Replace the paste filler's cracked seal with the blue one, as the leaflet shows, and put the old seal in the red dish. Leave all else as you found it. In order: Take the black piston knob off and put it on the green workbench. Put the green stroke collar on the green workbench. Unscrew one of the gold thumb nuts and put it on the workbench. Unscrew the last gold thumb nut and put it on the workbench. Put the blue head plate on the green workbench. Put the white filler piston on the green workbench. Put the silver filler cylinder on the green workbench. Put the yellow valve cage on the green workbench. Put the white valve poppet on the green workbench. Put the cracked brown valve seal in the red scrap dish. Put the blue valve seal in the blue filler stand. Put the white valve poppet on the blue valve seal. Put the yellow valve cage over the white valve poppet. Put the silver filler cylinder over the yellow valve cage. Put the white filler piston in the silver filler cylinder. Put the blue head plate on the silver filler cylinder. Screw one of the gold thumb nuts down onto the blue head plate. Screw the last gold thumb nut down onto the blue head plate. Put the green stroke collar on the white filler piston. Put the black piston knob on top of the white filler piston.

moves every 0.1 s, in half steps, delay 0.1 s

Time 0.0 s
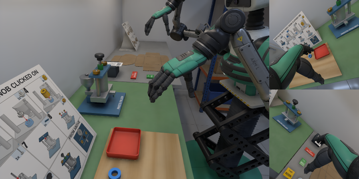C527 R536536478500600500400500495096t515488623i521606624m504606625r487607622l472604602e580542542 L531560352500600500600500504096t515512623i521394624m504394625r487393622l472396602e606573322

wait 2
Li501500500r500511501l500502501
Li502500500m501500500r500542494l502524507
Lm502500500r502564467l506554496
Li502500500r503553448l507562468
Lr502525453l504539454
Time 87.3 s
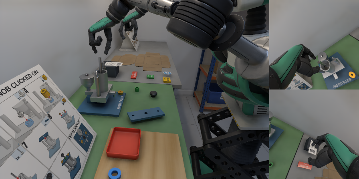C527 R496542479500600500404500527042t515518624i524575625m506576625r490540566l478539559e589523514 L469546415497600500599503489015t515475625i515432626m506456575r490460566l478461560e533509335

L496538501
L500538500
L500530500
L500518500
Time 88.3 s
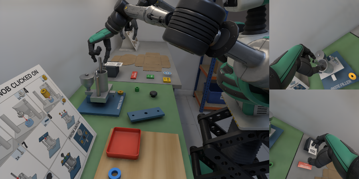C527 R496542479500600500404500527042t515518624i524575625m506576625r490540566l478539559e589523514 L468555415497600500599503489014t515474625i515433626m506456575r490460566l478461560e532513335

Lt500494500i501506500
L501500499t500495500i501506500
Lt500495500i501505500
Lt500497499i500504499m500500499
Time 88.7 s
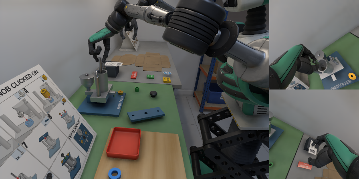C527 R496542479500600500404500527042t515518624i524575625m506576625r490540566l478539559e589523514 L468555415497600500599503489002t515466625i516441626m506456575r490460566l478461560e532513335

Lt500493497i501508497m500500498r500500498l500500498
Lt501490496i502511496m500500497r500500497l501500497
L500500500m500500497
Lt501489497m500500497r500500497l501499497
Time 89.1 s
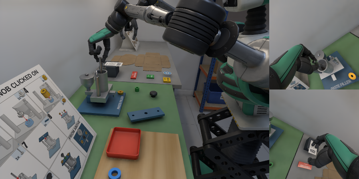C527 R496542479500600500404500527042t515518624i524575625m506576625r490540566l478539559e589523514 L468555415497600500599503489001t515465624i516443625m506456573r490460565l478461558e532513335

Li501510496m500500497r500500497
Lm500500497l500500498
Li501511496m500500497r500500497l500500498
L501490499t501489496m500500497l500500498
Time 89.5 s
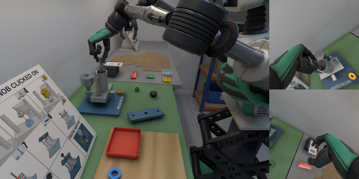C527 R496542479500600500404500527042t515518624i524575625m506576625r490540566l478539559e589523514 L468555415497600500599503489000t515465624i516443625m506456569r490460561l479460555e532513335

L501478499m500500497r500499497l500499498
L500464500m500500497l500499498e507484504
L501456501e508482506
L503450500t501489497m500500497r500499498l500499498e508482506
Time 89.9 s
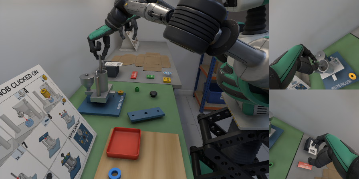C527 R496542478500600500404500527042t515518624i524575625m506576625r490540566l478539559e589523514 L468551415497600500599503489000t515465624i516443625m507456566r490459558l479459553e532511335

L501452499e507484507
L500460500e507486507
L500470500m500499499r499499499
L500482500
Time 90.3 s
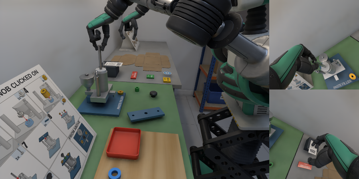C527 R496542478500600500404500527042t515518624i524575625m506576625r490540566l478539559e589523514 L468541415497600500599503489000t515465624i516443625m507456563r490458556l478458551e534508337

hold
hold
hold
L503482500
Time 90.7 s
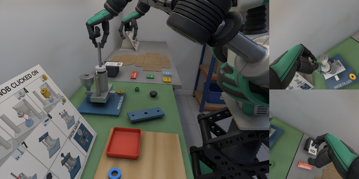C527 R496542479500600500404500527042t515518624i524575625m506576625r490540566l478539559e589523514 L468539415497600500599503489001t515465624i516443625m507455562r490458556l478458551e534507337

L507468499
L521468496
L538482491
L558508486
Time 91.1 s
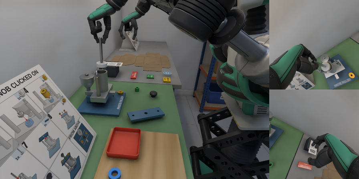C527 R496542479500600500404500527042t515518624i524575625m506576625r490540566l478539559e589523514 L471534415496600500599504489001t515465624i516443625m507455562r490458556l478458551e535506337

L575534483e514496448
L584550480e514500445
L587558480499502499500e511506451
L584564483e508510459
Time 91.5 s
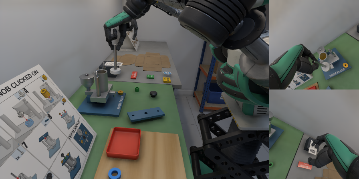C527 R496542478500600500404500527042t515518624i524575625m506576625r490540566l478539559e589523514 L489544410496600500599504489001t515465624i516443625m507455562r490458556l478458551e538505324

L575576483e505514468
L560588487e499518479
L544598491
L528600495
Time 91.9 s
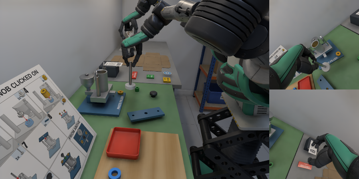C527 R496542478500600500404500527042t515518624i524575625m506576625r490540566l478539559e589523514 L502560407496600500599504489001t515465624i516443625m507455562r490458556l478458551e539508319

L516596496
L507578499e486526505
L503556500e491514505
L501536501
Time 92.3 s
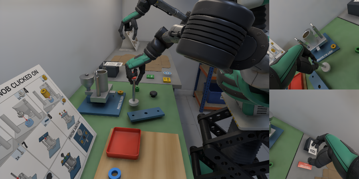C527 R496542478500600500404500527042t515518624i524575625m506576625r490540566l478539559e589523514 L505578407497600500599503489001t515465624i516443625m507455562r490458556l478458551e535515319

L501524501
L500512500
hold
hold
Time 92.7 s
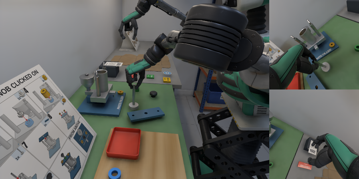C527 R496542479500600500404500527042t515518624i524575625m506576625r490540566l478539559e589523514 L505583407496600500599504488001t515464624i516443625m507455562r490458556l478458551e534516320

hold
Lt501491497i502508497r500499500
Lt500497499i500503499
L500500497t500501500i500499500r500501500
Lt500502500i499499500r500501500
Lt500502500i500498500
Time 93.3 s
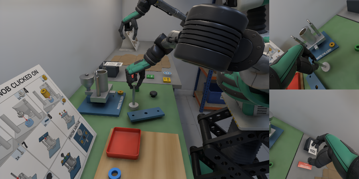C527 R496542479500600500404500527042t515518624i524575625m506576625r490540566l478539559e589523514 L505583407497600500599503488002t515466624i516441625m507455562r490458556l478458551e534516320

L500496500t500502500i500498500
L500484500t500505500i499494500m500500502r500500501l500501501
L499466501t500510500i499489500r500502503
L490442501t500515500i499485500m500501507r500501506l500501504
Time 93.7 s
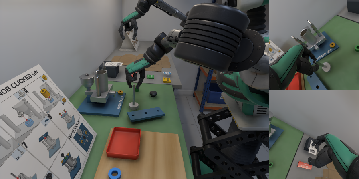C527 R496542478500600500404500527042t515518624i524575625m506576625r490540566l478539559e589523514 L504579407497600500599503488011t515471624i515436625m507455564r490459557l478459551e535515319

L477424505t500518500i500482500m500503506r500501504l501501503e511474500
L450426512t500519500i500482500m500501508r500500503l501501506e505476514
L425438517500500497500i500487500m500500505r500499504e497486525
L409458518m499499504l500501504e488500534
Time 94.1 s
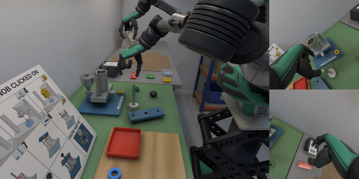C527 R497542478500600500404500527042t515518624i524575625m506576625r490540566l478539559e589523514 L497566409497600500599503488038t515490624i515416626m507457571r490460562l479460556e536512320

L403472521500500497500l500500502e485502542
L403482521r500500502
L413486520500498500500
L436504514r500501501
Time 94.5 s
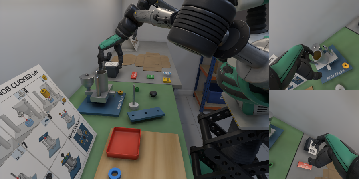C527 R496542479500600500404500527042t515518624i524575625m506576625r490540566l478539559e589523514 L476560413500600499599500489045t515495624i515412626m506456574r490459565l478461559e533512329

L457520508501500501500
L476536504
L490542501
L499540501
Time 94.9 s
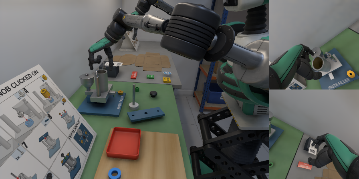C527 R496542478500600500404500527042t515518624i524575625m506576625r490540566l478539559e589523514 L468566415500600500599500489045t515495624i515412626m506456574r490460566l478461559e530517335

L500532500e499506499
L500518500
hold
hold
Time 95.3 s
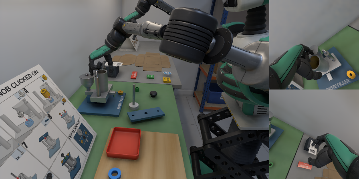C527 R496542479500600500404500527042t515518624i524575625m506576625r490540566l478539559e589523514 L468571415500600500599500489045t515495624i515412626m506456574r490460566l478461559e530518335

hold
L501498499t500497500i500502500
Lt500492500i500508500
Lt500498500i500502500
Lt500488500i501511500m501500498r500500498l501500499
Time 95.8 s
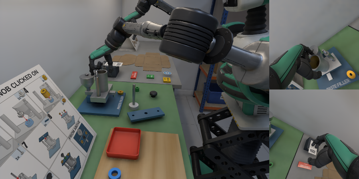C527 R496542479500600500404500527042t515518624i524575625m506576625r490540566l478539559e589523514 L468570415500600500599500489038t515490624i515417626m506456574r490460566l478461559e530518335

Lt500498500i500503500m501500500r500500501l501500501
Lt500497500i500504500r500500501
Lt500495499i500507499m500500501r500500501l500500501
Lt501483498i502518497m500500498r500500497l500500498
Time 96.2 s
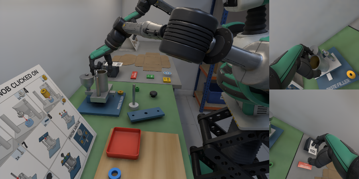C527 R496542479500600500404500527042t515518624i524575625m506576625r490540566l478539559e589523514 L468570415500600500599500489034t515487624i515419626m507456574r490460566l479461560e530518335

Lt502473495i503528494m500500497
L503498500t502472495i503528494m500500497r500500497l501500497
L503490500t502470493i503530493m500500497r500500497l501500497
L501478499i503529493m500500497r500500497
L501464499t502472494i503527494m500500497r500500497l500500498
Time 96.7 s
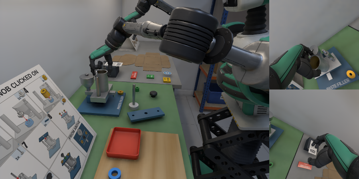C527 R496542479500600500404500527042t515518624i524575625m506576625r490540566l478539559e589523514 L468570415500600500599500489032t515486624i515422625m507456570r490460563l479461557e530517334

L501456499t502476495i503524495m500500497r500500497l500500498
L500458500t501481497i502520497m500500497l500500498
L500466500t500486498i501515498m500500497r500499497l500499498
L501480501t500489499i501511499m500500497l500499498
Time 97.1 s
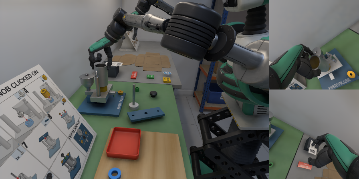C527 R496542478500600500404500527042t515518624i524575625m506576625r490540566l478539559e589523514 L468561415500600500599500489032t515486624i515421625m507456566r490460559l479460553e531515335

Lt500492499i501509499
Lt500490499i501510499m500499498r499499499l500499499
Lt501485498i502515498m500499499
L501496499t501476496i502523496m500499500r500498499
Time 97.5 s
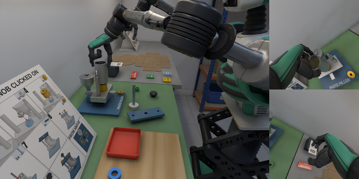C527 R496542479500600500404500527042t515518624i524575625m506576625r490540566l478539559e589523514 L468560415500600500599500489034t515487624i515421625m507456563r490459557l478459552e531514335

L503482500t502472495i503527494
L508470503t502472494
L527478508t501475495i503525494m500500499e507482502
L548496515t501478496i502522496l500499499e509482497
